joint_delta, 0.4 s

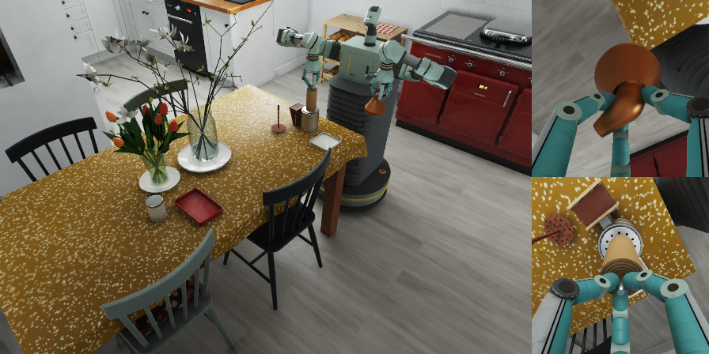R joints 114 25 -86 97 -110 125 101, 453 -87 271, -1 0 -100, -35 94 1, 6, tips 0 -10 144, 10 6 144, -10 6 144. L joints 117 55 -80 119 -113 140 -78, 359 263 284, 0 0 -100, -10 -100 0, 22, tips 0 34 145, 11 -5 146, -9 -5 146. Torso joints 245. Base. Camera 2003 954 1205, -57 -51 -65, -65 76 -2

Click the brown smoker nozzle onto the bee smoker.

R433512499555470450559498t500516491i479488485m521489485 L500500500500500500500485t500469485i473525473m522517482 B500500500
